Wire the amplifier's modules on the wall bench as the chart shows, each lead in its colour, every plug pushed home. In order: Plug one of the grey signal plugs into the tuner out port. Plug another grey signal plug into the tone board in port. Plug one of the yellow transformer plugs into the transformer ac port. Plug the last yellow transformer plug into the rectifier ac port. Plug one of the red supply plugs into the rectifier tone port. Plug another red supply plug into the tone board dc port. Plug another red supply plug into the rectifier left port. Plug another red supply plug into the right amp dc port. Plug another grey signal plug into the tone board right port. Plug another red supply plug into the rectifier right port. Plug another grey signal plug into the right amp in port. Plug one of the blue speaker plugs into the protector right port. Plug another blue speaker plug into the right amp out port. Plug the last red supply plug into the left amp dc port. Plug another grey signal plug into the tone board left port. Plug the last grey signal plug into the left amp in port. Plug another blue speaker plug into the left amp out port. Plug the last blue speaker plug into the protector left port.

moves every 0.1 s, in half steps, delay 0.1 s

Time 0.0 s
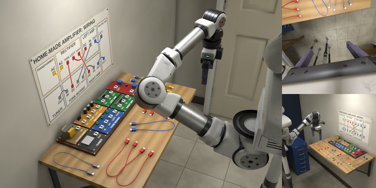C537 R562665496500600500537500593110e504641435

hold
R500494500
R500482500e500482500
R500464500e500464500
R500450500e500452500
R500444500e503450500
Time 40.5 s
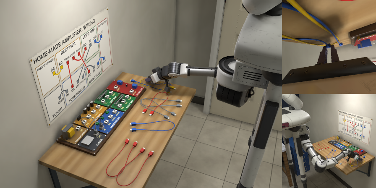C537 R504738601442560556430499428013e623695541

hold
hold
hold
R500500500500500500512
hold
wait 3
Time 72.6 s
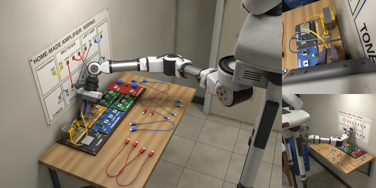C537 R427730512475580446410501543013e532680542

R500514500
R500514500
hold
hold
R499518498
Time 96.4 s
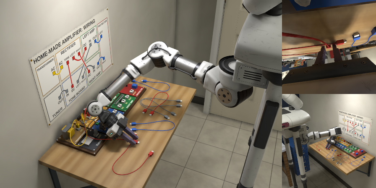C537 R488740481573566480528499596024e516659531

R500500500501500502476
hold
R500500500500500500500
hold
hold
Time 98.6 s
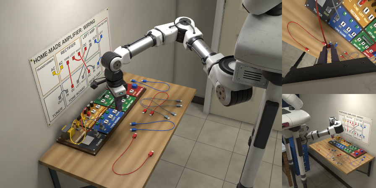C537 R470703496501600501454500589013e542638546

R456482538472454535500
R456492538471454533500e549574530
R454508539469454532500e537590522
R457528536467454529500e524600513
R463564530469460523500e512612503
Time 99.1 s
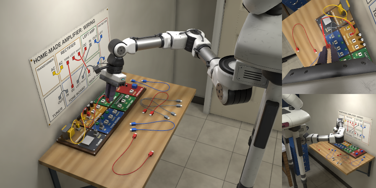C537 R459701506477593470422501562013e556656554

R473594522473470517500e506610495
R482602513479480512500e504596489
R492592506488488508500e504570489
R497566504494494505500
R500542500496498502500
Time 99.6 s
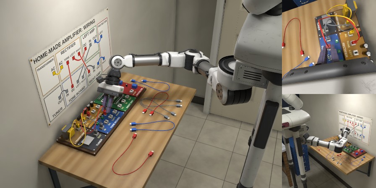C537 R454723511475582448410501544013e557681553

R501520502
R500506500
hold
hold
hold
R502506499
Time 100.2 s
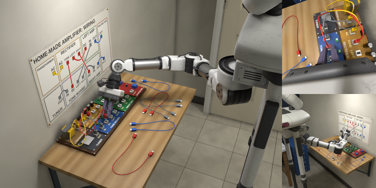C537 R454727511475581447410501544013e558685552

R501512497501498502500
R501514497
R500512500
R500512500
R500514500
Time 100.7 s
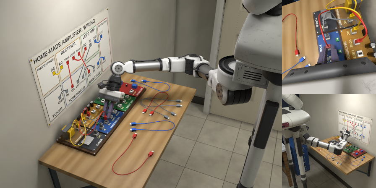C537 R454730511475581447410500543013e558686552

R500514500
R500514500
R500514500
hold
hold
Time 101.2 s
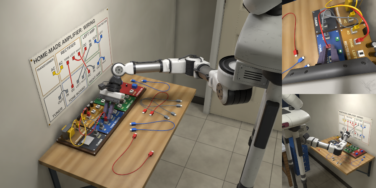C537 R454731511474580446410500543013e558688552

hold
R500516500
R500522500
R500526500e497502499
R500522500e496498500
R500524500
hold
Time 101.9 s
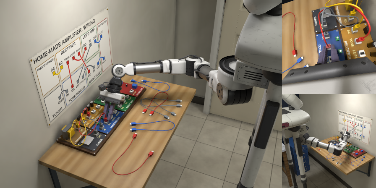C537 R454732511474580446410499543013e559688552

hold
R500512500
R500504500505500496512
R500502500
hold
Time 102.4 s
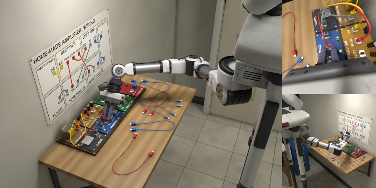C537 R454732511474580446410500543013e558688552

hold
R500498500
R503484501502500499500
R505466506504500498500
R510436511507502497500e501452513
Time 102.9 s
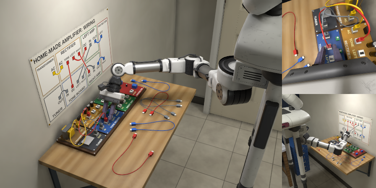C537 R454731511475581447410500543025e558687552

R514410516513502494500e500430515
R521392512518502492500e498412514
R528388503525504488500e493398510
R536402483534506482500e487386501
R545426464541506479500e476384491
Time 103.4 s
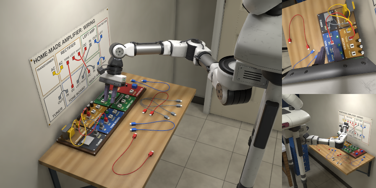C537 R459706513480590462411500546025e558668555

R547464445544506477500e462396480
R547496431545508474500e446408470
R548520423545508474500e428428459
R549528420544506475500e416438447
R549534420543504473500e404452437
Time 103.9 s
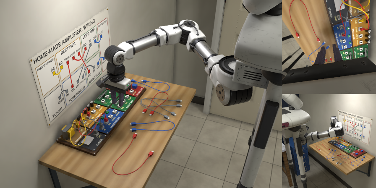C537 R472701497500600502414499551025e547643549

R549536420541504474500e396464425
R549540420541504474500e392480416
R550542419539504475500e394490406
R548542418539504475500
R549544420537504476500
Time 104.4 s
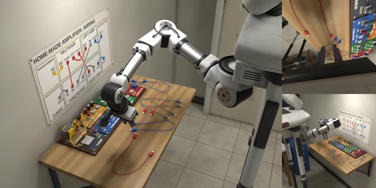C537 R484711476523590537416499554025e521635530

R549548420537502476500e408534384
R547550425537502476500e419524370
R543552436536500477500e434522368
R536552450531500481500e451522382
R527546472522500485500e469526415
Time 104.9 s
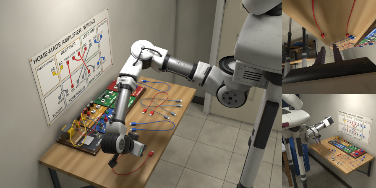C537 R496724457540566563416498555025e498641498

R515532491514500491500
R507516501506500495500
hold
hold
hold
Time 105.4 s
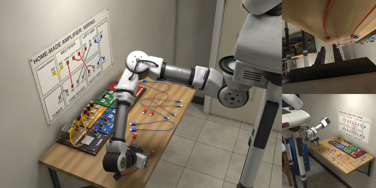C537 R499730455544558569416498555025e494646486

R503504507
R510510517500502500500
R520520533
R526528541500502500500
R521534535e504510522
R515534522
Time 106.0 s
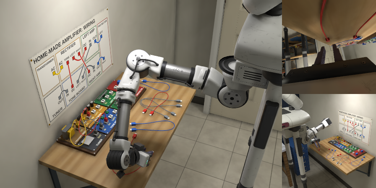C537 R502733461545558568417498556025e495647491

R508526512
R504518505
R501510502498502501500
hold
hold
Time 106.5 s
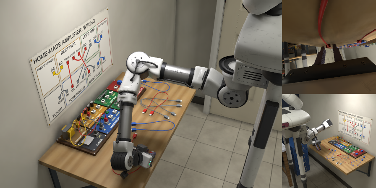C537 R505740464545558568417498556025e495650493

R500498500500500500475
hold
hold
hold
hold
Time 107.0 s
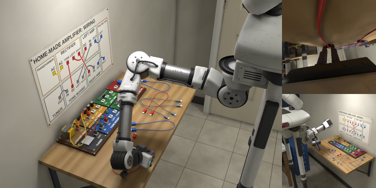C537 R505739464545558568418499557013e495650493

hold
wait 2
R498490501496500502500
R497476504492500506500
R490456511484498512500
R482440519475498516500e542424562
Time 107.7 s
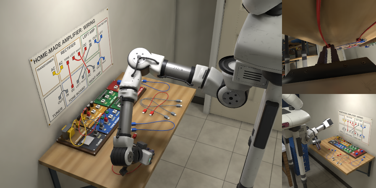C537 R504736464543562565418498557013e496647495

R469434532467500520500
R459436544464500523500e579442611
R453444555461498525500e593474629
R451448560459498526500e605506634
R452450562459498526500e616510625
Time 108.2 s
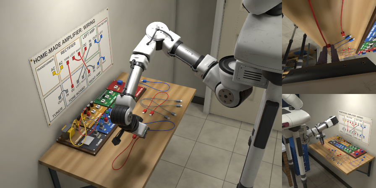C537 R495720475527586542417499556013e513632519

R455452563458498528500
R459452563458496528500
R459452563457496527500
R454454566456494525500
R446456569456494525500e597552552
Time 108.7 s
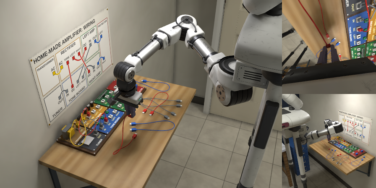C537 R483707491504600507415500553013e544636546

R435456573458494524500e573560539
R423458576462494522500e542560524
R414466576467494520500e508560512
R409476574471494518500e478552501
R405490571474496515500e464548495
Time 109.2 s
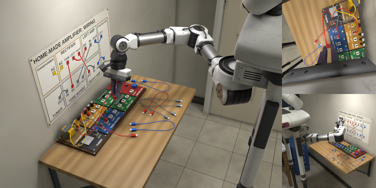C537 R465697511485595472412501548013e559651555

R403506567475496514500e448544487
R407532561479496512500e439552482
R415556555481496511500e439556478
R433584540484498508500e451564476
R451602527487498506500e463564478
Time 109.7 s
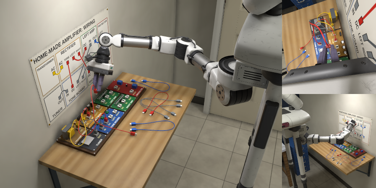C537 R442704527477585452410501544013e546664551

R471602514491498504500
R486588507495500504500
R495562503497500504500
R497540499498500501500
R499520498
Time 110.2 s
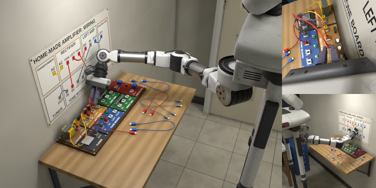C537 R436725531474580446410500544013e540679547

hold
hold
hold
R500506500
R500512500
R500514500
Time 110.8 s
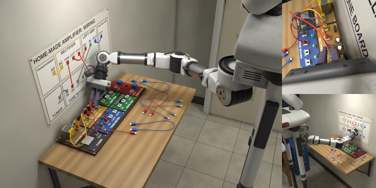C537 R436727531475580446410501544013e540680547

R500512500
R499514498e500500500
R499514498
R500514500
R500514500
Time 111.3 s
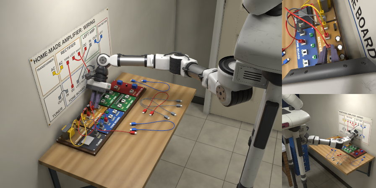C537 R436730530475580446410501544013e540681546

hold
R500512500502500499500
hold
hold
R500516500
R500522500
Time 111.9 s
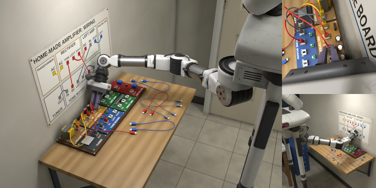C537 R436731530474580446410500544013e540682546

R500526500
R500526500
R498522501
hold
hold
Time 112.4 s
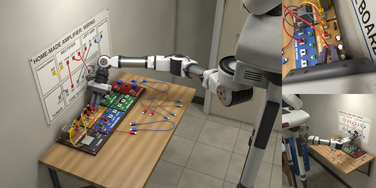C537 R436732530474579445410500543013e540683546

R500512500
R500504500504500498512
R500502500
hold
hold
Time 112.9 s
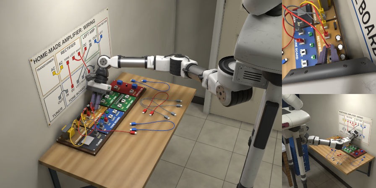C537 R436732530474580446410500543013e540683546

hold
hold
R500496500
R502484504502500499500
R503468507504502498500
